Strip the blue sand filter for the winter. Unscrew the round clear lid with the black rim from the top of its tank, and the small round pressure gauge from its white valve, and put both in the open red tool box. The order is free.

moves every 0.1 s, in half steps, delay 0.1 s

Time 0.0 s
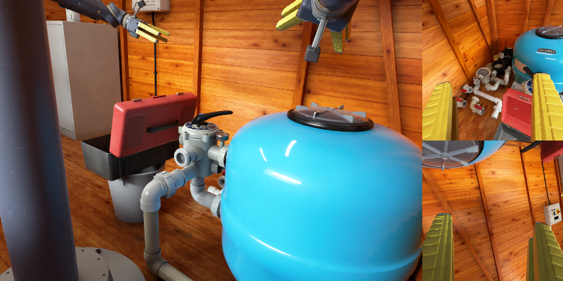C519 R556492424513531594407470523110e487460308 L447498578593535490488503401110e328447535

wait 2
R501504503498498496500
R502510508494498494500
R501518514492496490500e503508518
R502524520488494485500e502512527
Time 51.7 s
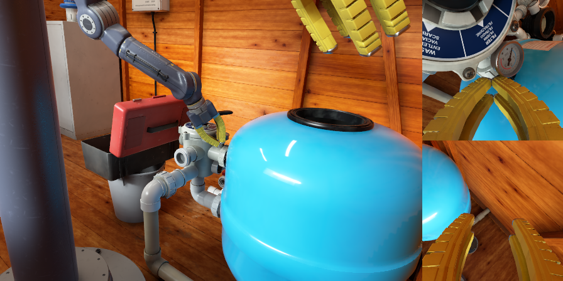C519 R539497330564577506509500400059e464419256 L512584489551585514582447523000e411487494

L549500516
L554500519
L534500502
L499500486
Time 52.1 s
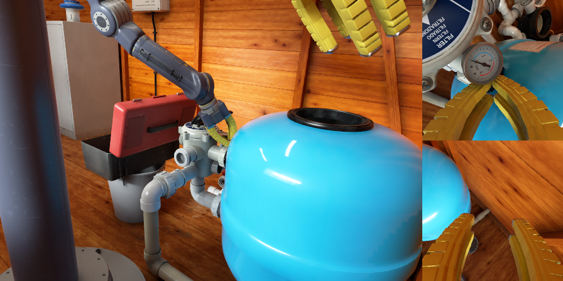C519 R539497330564577505509500400059e464419256 L521584492551585514581447524000e420485493

L463500477
L442500480
L439500496
L452500510
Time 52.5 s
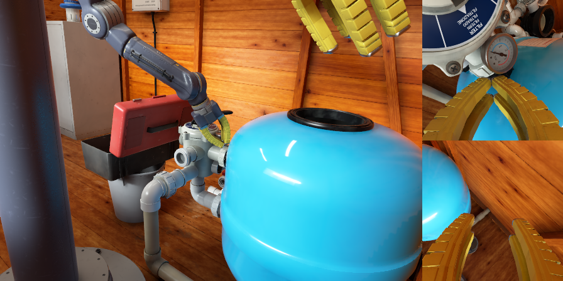C519 R539497330564577506509500400059e464419256 L511584488551585514582447523000e409487494

L475500518
L499500516
L517500503
L525500497
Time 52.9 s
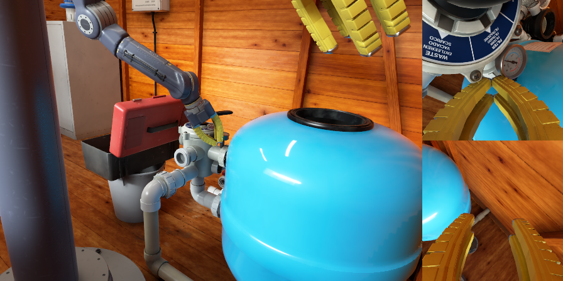C519 R539497330564577506509500400059e464419256 L508584490551585514582447523000e407487496

L535500500
L540502508
L549502516
L554500519
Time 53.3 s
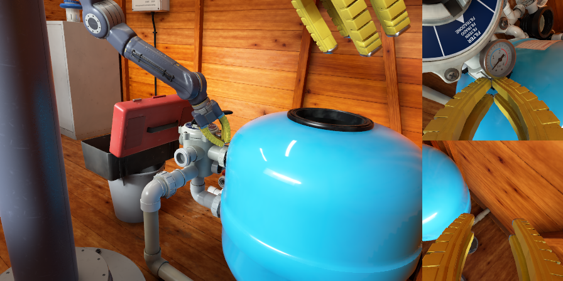C519 R539497330564577505509500400059e464419256 L517584491551585514582447523000e416486494

L534500502
L499498486
L461500476
L442500480
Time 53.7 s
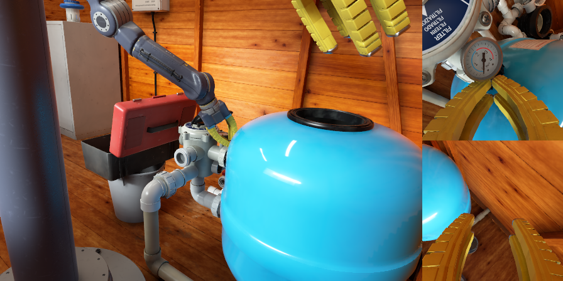C519 R539497330564577506509500400059e464419256 L518584489551585514582447523000e417486492

L439502496
L450500509
L470500510
hold
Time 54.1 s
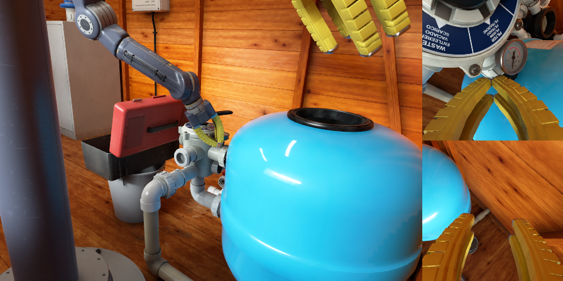C519 R539497330564577506509500400059e464419256 L507584489551585515582447523000e407488495

hold
hold
L505500508
L510500513
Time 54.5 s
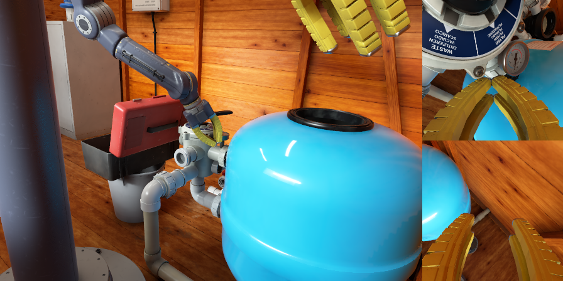C519 R539497330564577506509500400059e464419256 L507584490551585514582447523000e406488495

L517500506
L523500498
L535500500
L540500508
